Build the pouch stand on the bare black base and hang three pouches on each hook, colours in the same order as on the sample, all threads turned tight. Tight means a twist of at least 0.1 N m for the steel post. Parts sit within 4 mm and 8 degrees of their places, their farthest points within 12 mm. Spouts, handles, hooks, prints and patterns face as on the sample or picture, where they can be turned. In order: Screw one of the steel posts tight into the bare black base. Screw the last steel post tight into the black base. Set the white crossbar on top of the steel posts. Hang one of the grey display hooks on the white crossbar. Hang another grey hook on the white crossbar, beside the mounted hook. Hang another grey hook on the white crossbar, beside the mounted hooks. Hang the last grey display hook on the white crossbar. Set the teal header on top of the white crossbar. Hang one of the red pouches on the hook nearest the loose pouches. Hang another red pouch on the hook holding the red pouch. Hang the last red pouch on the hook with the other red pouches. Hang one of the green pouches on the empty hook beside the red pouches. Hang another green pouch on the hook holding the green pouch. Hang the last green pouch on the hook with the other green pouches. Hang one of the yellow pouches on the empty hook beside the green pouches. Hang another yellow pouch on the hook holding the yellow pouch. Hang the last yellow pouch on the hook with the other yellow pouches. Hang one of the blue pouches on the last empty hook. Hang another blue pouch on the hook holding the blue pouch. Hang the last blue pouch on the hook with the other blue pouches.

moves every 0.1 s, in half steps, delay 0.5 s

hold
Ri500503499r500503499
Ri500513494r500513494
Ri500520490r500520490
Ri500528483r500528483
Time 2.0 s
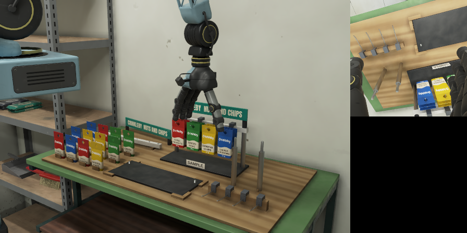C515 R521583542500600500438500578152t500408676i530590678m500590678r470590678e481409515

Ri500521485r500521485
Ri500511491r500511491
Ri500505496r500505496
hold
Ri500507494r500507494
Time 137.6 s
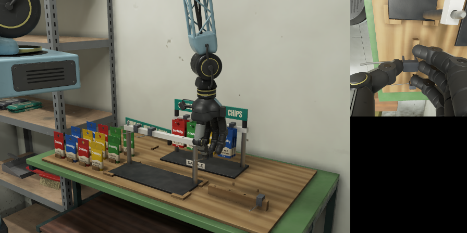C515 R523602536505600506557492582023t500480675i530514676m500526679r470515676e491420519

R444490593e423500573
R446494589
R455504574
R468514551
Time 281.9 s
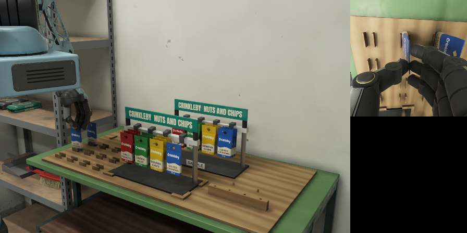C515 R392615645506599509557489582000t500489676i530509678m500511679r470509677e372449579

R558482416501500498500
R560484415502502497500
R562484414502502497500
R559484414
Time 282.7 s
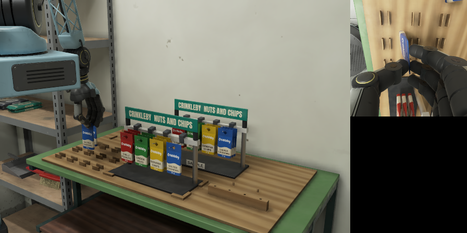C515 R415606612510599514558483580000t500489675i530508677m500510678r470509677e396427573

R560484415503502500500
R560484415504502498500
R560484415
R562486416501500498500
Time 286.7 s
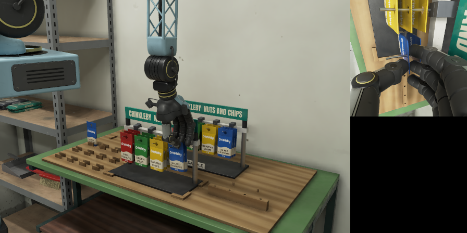C515 R504605552520595524559469575000t500489676i530508677m500510678r470509677e485424533

Rt500499500i500502500m500501500r500502500
Rt500499500i500502500
Rt500496500i500504500m500503500r500504500
Rt500494499i500505500m500505499r500505500
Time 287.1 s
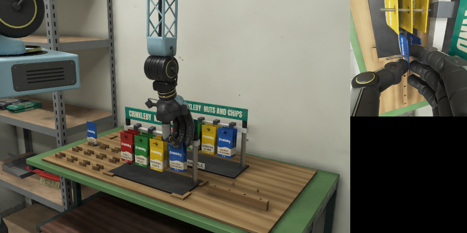C515 R504605552520595524559469575000t500488676i530508677m500511679r470509677e485424533

Rt500495500i500505501r500505501
Ri500504501r500503501
Rm500501500
hold
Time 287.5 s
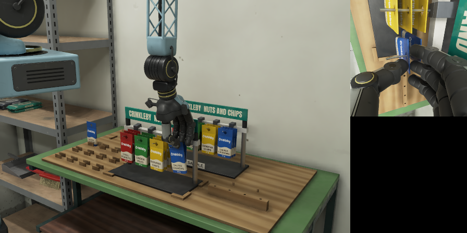C515 R504605552520595524559469575003t500486676i530511677m500512679r470511677e485424533

hold
Rr500501500
hold
hold
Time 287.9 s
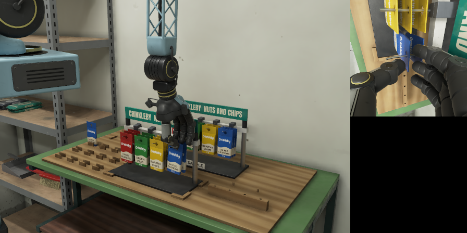C515 R504605552520595524559469575011t500482676i530516678m500517678r470516678e485424533

hold
hold
hold
R497476493
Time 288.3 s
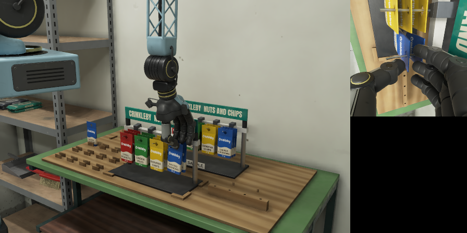C515 R504605552520595524559469575011t500482676i530516678m500517678r470516678e485424533

R488454489t500498500i500502500m500502500r500501500
R459456493t500496500i500504500m500503500r500503500
R429474503499500502500
R416490528
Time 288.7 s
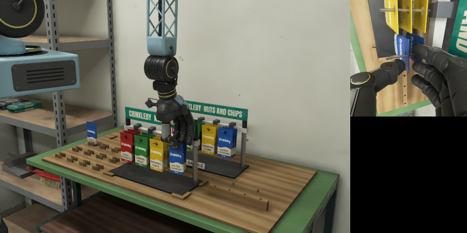C515 R504605552520595524559469575011t500482676i530516678m500517678r470517678e485424533

R414498549498498503500
R412500555
R412500555497498500500
R412502555497498500500
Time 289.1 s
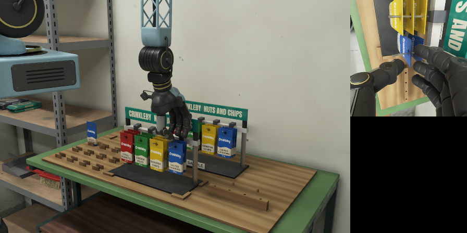C515 R495597551519595524559469575017t500479676i530519678m500519678r470519678e477416533

R411502557
R412502555499500502500
R413500553498500503500
R412500555498498503500
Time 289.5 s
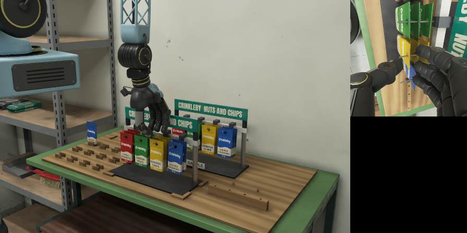C515 R474597564518596523558471576018t500478676i530520678m500519678r470519678e461415546

R412502558499498502500
R415504560499498502500
R419504565497498500500
R429504572
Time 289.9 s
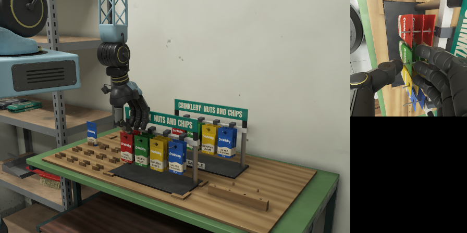C515 R455597576516596521558473577018t500478676i530520678m500519678r470519678e443415557

R436506580499498502500
R447508588
R457508592499498502500
R460510594
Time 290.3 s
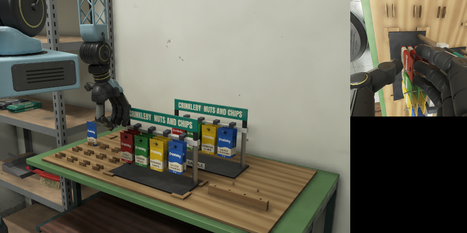C515 R439598587515597520558475578018t500478676i530520678m500519678r470519678e422416564

R460510594499498502500
R462510595
R464510595499500502500
R464512595
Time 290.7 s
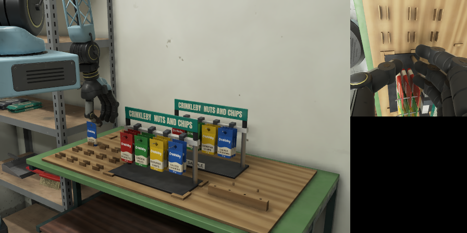C515 R426600609514597519557477579018t500478676i530520678m500519678r470520678e405420568

R463512597500498500500
R463510597499498502500
R464510595
R464512595500498500500
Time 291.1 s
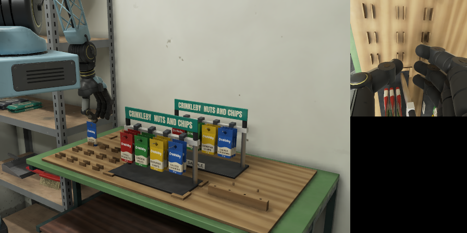C515 R419602627513598517557479579018t500478676i530520678m500519678r470520678e390429573

R466516589500498500500
R472528566
R485536541502500501500
R494526518
